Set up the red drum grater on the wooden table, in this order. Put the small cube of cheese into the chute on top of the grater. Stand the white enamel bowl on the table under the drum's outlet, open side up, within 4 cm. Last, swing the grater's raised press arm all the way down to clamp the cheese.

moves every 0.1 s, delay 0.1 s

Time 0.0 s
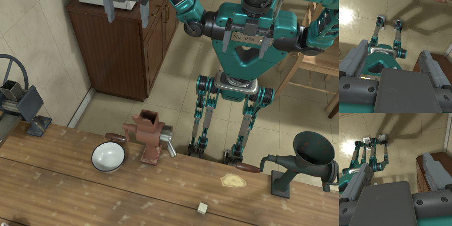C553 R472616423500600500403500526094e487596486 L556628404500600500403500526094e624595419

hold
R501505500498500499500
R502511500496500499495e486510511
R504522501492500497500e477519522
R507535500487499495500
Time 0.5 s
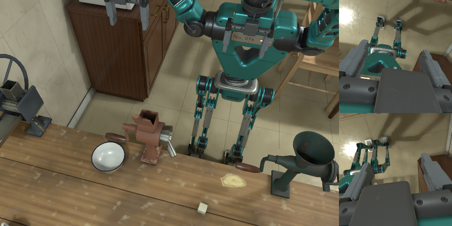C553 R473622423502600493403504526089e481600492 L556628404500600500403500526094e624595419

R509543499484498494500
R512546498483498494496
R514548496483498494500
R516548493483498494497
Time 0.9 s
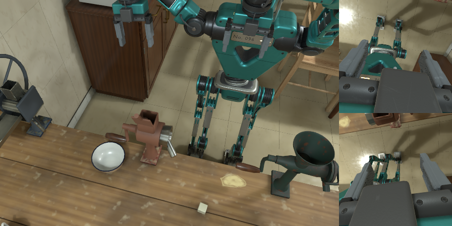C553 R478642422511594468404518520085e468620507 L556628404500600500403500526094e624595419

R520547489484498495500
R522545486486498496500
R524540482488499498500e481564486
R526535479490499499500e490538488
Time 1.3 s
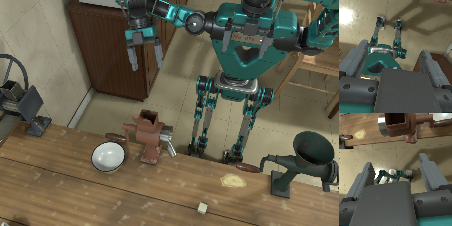C553 R487661416517584448405527513082e457649506 L555628404500600500403500526094e624595419

R526533477492500499495e495524488
R527532475493501499500e493540471 Le500499501
R527532472494502500500
R528530468494503502500
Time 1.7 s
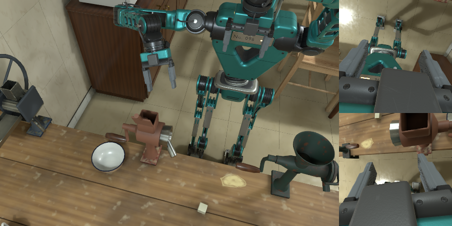C553 R499676404517577439405529511077e455666494 L555628404500600500403500526094e624595419

R529530467495504502496
R529528466496504503500
R528528465497504504497
R527529464498504504500
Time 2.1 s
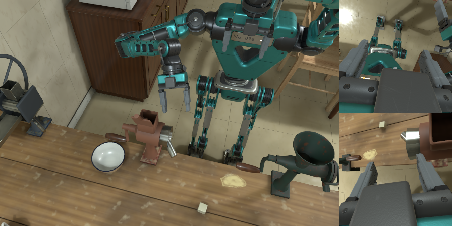C553 R512688389510574433404526514070e460683471 L555628404500600500403500526094e624595419

R526529465498504505500
R525529465499504505500
R523530464499505506496
R521532463500506506500
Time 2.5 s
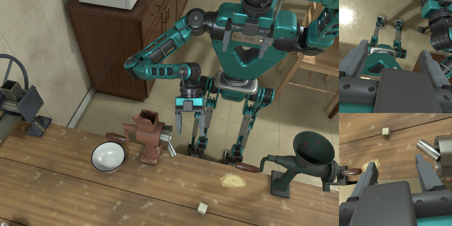C553 R524701373500573431404519520066e472694452 L555628404500600500403500526094e624595419

R519534464500506506497
R517535464500506507500
R516537465500506507500
R513538465500506506500
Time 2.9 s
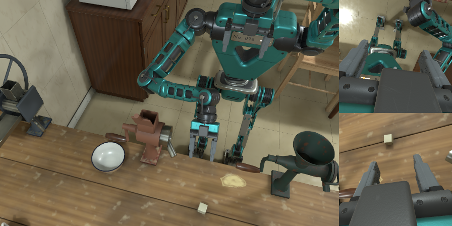C553 R533715357487572432405510528063e487700440 L556628404500600500403500526094e624595419

R511539466500507506495
R508538468500507506500e530505483
R505535472500505506500
R500526480500504504500
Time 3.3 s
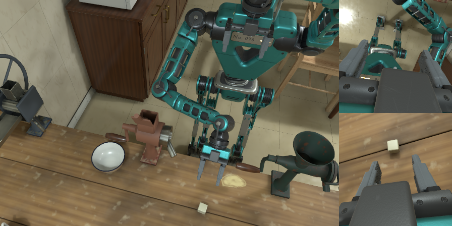C553 R538731343475569433407501536058e500702432 L556628404500600500403500526094e624595419

R497517488
R496510495
R497504499501500500497
R498501501500500500497
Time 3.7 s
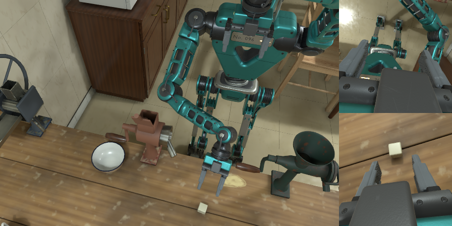C553 R538735340473569433407500538058e503703431 L555628404500600500403500526094e624595419

hold
hold
hold
R498505496
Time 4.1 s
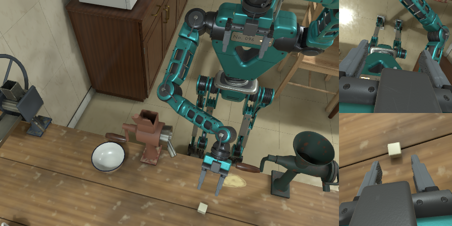C553 R537735340473569433407500538055e503703431 L556628404500600500403500526094e624595419

R497509492501500500496
R496513488
R495515485
R494517484
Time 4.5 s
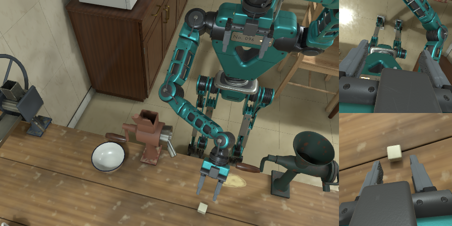C553 R535741335472570434408500538051e506703430 L556628404500600500403500526094e624595419

R494516484499501500495
R495512487
R497508492500500500500
R498504496
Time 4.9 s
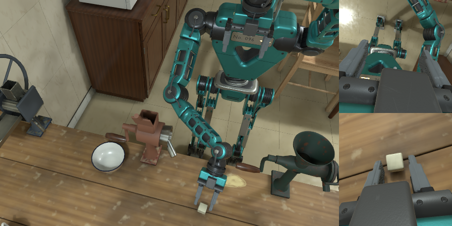C553 R533746329472569434408500539046e510703428 L556628404500600500403500526094e624595419

hold
hold
R500499501500500500480
hold
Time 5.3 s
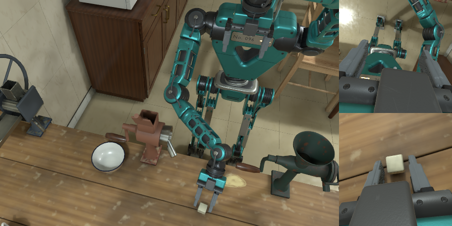C553 R533746329472569434408500539046e510702428 L556628404500600500403500526094e624595419

R500500500
hold
hold
R500500500
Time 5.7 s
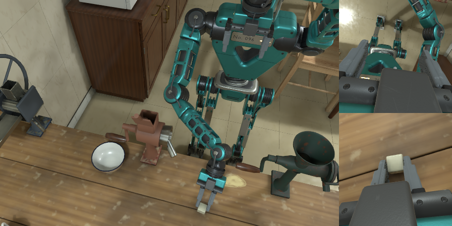C553 R533746329472569434408500539029e510702428 L556628404500600500403500526094e624595419

hold
R500500500500500500496
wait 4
R500493500
R500484501500499500500
R497471505500496500500e481491501
R495461511500492500500e471488504
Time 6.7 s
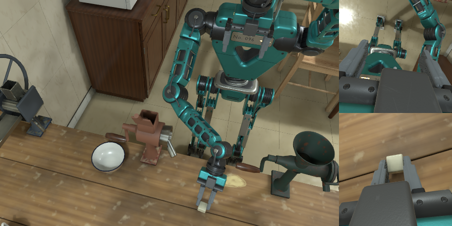C553 R533739330474569433407500536029e506700428 L556628404500600500403500526094e624595419

R491457517501488500500
R489456522501485500500
R488457525501484501500
R488458526501483501500
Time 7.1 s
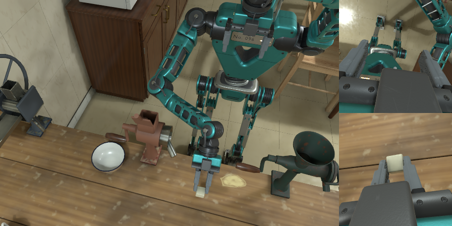C553 R528720339488570429401499516029e489695434 L555628404500600500403500526094e624595419

R489459527501482501500
R489459528501482500500e465478520
R488460528501482500500
R488462528501482500500
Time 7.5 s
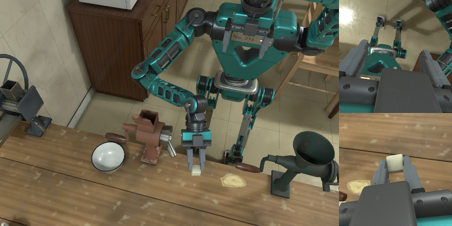C553 R523702351506571429401498489029e474686443 L556628404500600500403500526094e624595419

R487464527501482500500
R487466526500481500500
R486469525500481500500
R484472524500482500500
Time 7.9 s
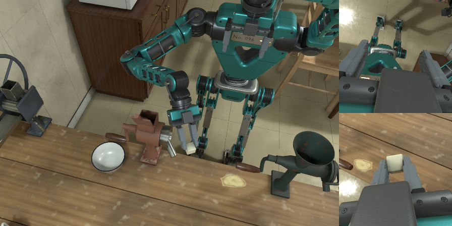C553 R518687363525571434408498462029e465679454 L556628404500600500403500526094e624595419

R483475522500482499500
R482479521500482499500
R481483519500482499500
R480485518500482498500
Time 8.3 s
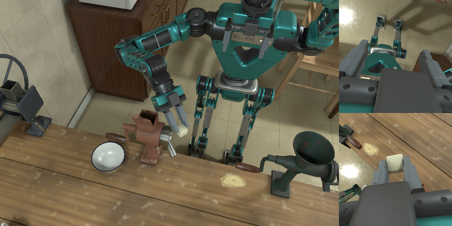C553 R510678373543571444421498438029e460674463 L556628404500600500403500526094e624595419

R479488516499482498500
R479491514499482499500
R477494512500482499500
R477496512500482499500
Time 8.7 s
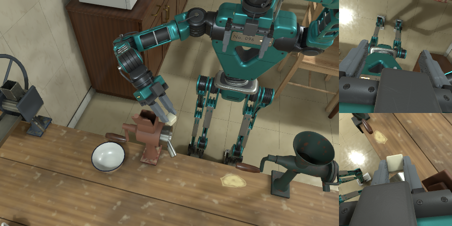C553 R500673379559569457441500419029e459673466 L556628404500600500403500526094e624595419

R476498511499482498500
R476501510498482498500
R476504508499484498500
R479507507500486499500
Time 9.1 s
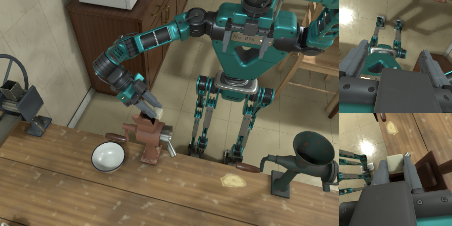C553 R489674384570566473464500407029e460673463 L555628404500600500403500526094e624595419

R486509505500490499500
R492509503499494499500
R496506501
R499502500
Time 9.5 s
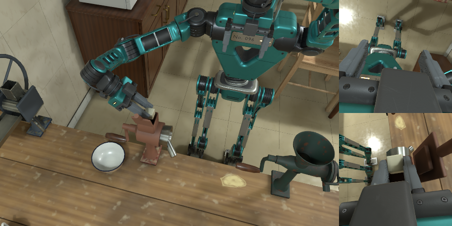C553 R485677386574565481475500403029e460674461 L555628404500600500403500526094e624595419

hold
hold
hold
R500502500
R499505499
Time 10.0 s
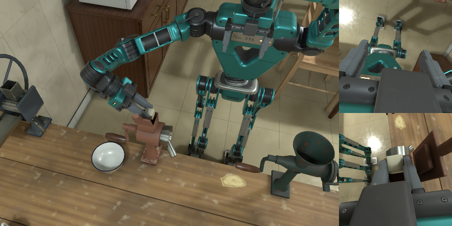C553 R485677386573565480475500403029e460674461 L556628404500600500403500526094e624595419

R499506499
R500506499
R500505500
R500505500
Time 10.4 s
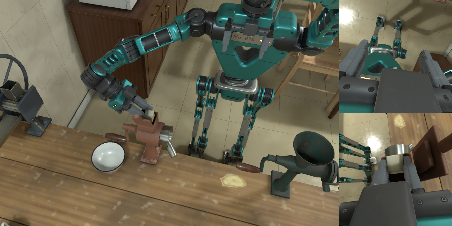C553 R485680385573565480475500403029e460675461 L556628404500600500403500526094e624595419

R500505500
R500506500e499500502
R500506500e499500503
R500505500e499500502
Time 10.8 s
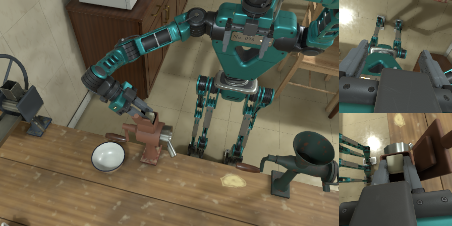C553 R485682385573565480474499403029e460675462 L555628404500600500403500526094e624595419

R500505500500500500510
R500503500500500500504
hold
hold
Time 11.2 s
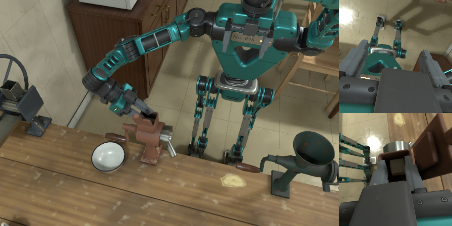C553 R485684385574565480474500403033e460676463 L556628404500600500403500526094e624595419

hold
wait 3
R500493500
R499486500
R496484502499499502500
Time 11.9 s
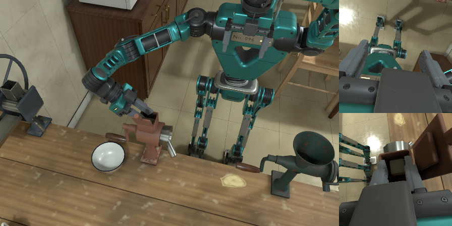C553 R485682385574565480475500403033e460674462 L555628404500600500403500526094e624595419

R491489504499497504500
R482501508497495507500
R473513512495492510503
R468520513494491512500
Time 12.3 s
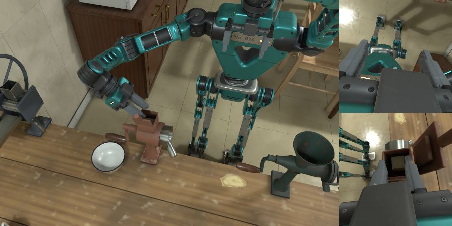C553 R479680388569570482481494402033e459672462 L556628404500600500403500526094e624595419

R468523511493490513500
R470523508493489513500
R471523506493489513500
R473523504493489514500
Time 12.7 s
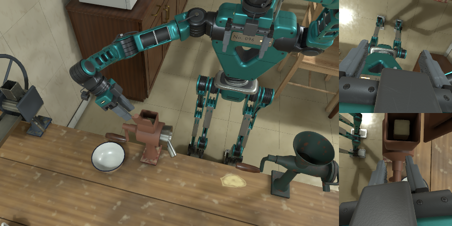C553 R465690392557581485499482402036e458672465 L556628404500600500403500526094e624595419

R474523502493490514500
R475523501492490513500
R476523501492489513500
R476524501493489514500
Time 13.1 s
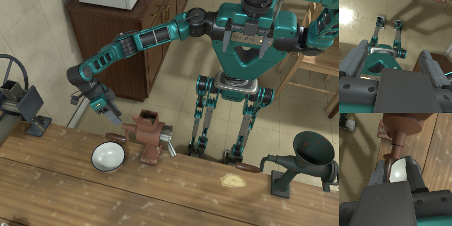C553 R454700394542589483519473406036e458673468 L556628404500600500403500526094e624595419

R476524500493490514503
R476524500493490513500e498501510
R477524500493489513500e498500511
R477525499493489513500
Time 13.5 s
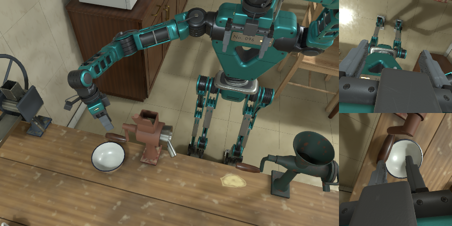C553 R443711394527594479540470413039e457674472 L555628404500600500403500526094e624595419

R477524499493489513500
R478524499493490512500
R482524498494491511500
R487520497496494508500
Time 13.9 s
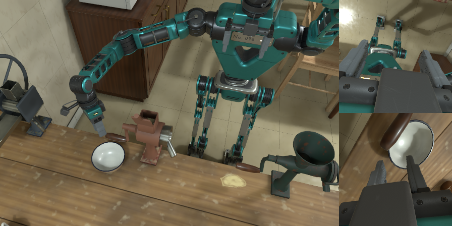C553 R433722393512595473559471425039e457676475 L556628404500600500403500526094e624595419

R493514497497497504500
R497507498
hold
hold
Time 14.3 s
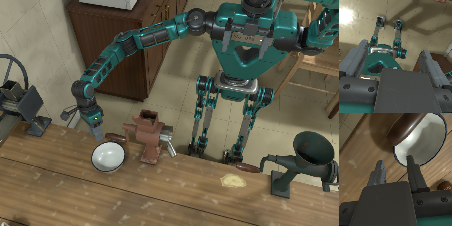C553 R430727392508595470564471429039e457677476 L555628404500600500403500526094e624595419

R501500500
R501501500
R501505499
R501510497500499501496
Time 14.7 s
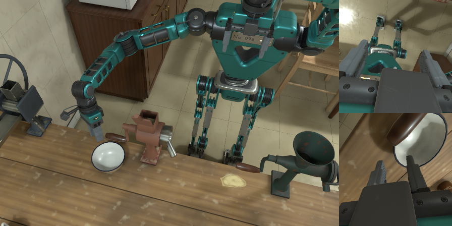C553 R431727392508595470564471428039e457678476 L556628404500600500403500526094e624595419

R501517495
R502521493500500500497
R502523493
R502522493500500500497
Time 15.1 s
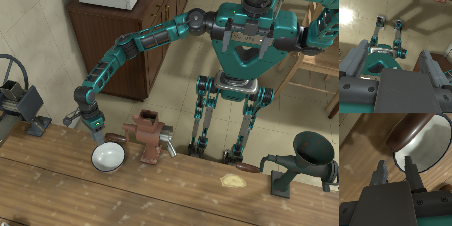C553 R431735390508595470564472429033e459681472 L555628404500600500403500526094e624595419

R501517495
R501511497
R500505499
R500502499
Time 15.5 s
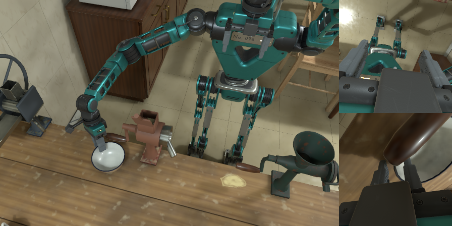C553 R432742388508595470564472429030e460683470 L556628404500600500403500526094e624595419

hold
R500500500500500500470
hold
hold
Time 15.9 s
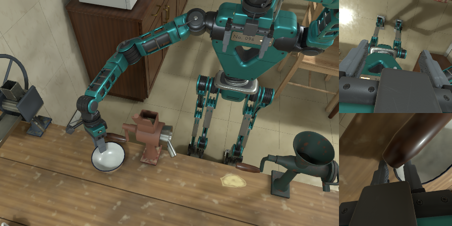C553 R432742388508595470564472429027e460683470 L556628404500600500403500526094e624595419

hold
hold
hold
hold
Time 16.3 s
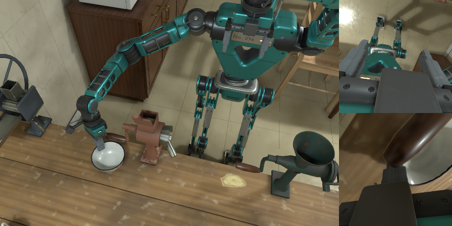C553 R432742388508595470564472429003e460683470 L556628404500600500403500526094e624595419

hold
R498497493
R497493485
R498487480500501500500
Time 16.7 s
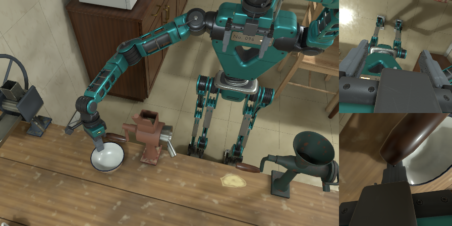C553 R431740385508595470564472429002e461683466 L555628404500600500403500526094e624595419

R500480478500503500500
R505468476500505500500
R511459474499507500500
R514454474499509500500
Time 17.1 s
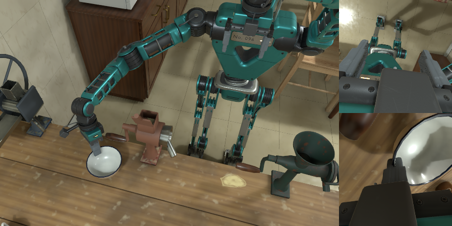C553 R433727374506595469559472424002e463679457 L555628404500600500403500526094e624595419

R516453476500510500500
R518453477500510500500
R518454478500510500500
R519454478500510500500e509477481
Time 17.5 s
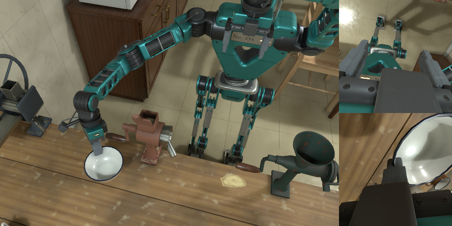C553 R440707364501595469547472416002e466671448 L555628404500600500403500526094e624595419

R520454479500511500500
R522454480499511500500
R524455480499511500500
R525455480500512500500
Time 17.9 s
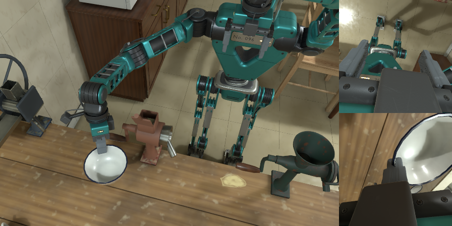C553 R450687355496595469532472409002e472660438 L555628404500600500403500526094e624595419

R527457480500514500500
R530460481499515500500
R533464481499516500500
R536474482500517500500
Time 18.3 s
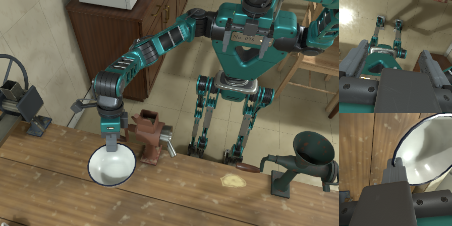C553 R463669346489595470510472405002e484648428 L555628404500600500403500526094e624595419

R539486483500518500500
R539504485499519500500
R537521488499519500500
R534535491500517499500
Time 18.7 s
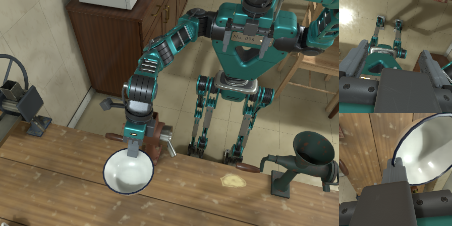C553 R480670340480595475483471406002e494648421 L556628404500600500403500526094e624595419

R531542494500515499500
R528546497500514499500
R526548500500514500500e504528497
R525548503500513500500e503528499
